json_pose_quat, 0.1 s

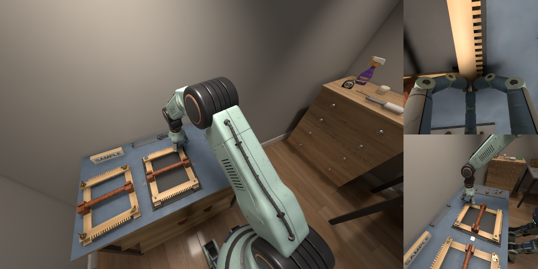R 558 85 43, 0 0 -100, 81 -58 0, 16, tips 0 -16 133, 13 7 133, -14 8 133. Base. Camera 44 177 710, 61 -28 -74, -42 -91 0
{"arm": {"position": [0.558, 0.085, 0.043], "rotation": [0.000, -0.890, -0.457, 0.001], "gripper": 0.016, "thumb": [0.000, -0.016, 0.133], "index": [0.013, 0.007, 0.133], "middle": [-0.014, 0.008, 0.133]}, "base": [0.000, 0.000, 0.000]}

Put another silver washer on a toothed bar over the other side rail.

{"arm": {"position": [0.558, 0.085, 0.042], "gripper": 0.021, "thumb": [0.000, -0.020, 0.133], "index": [0.016, 0.009, 0.133], "middle": [-0.017, 0.010, 0.133]}}
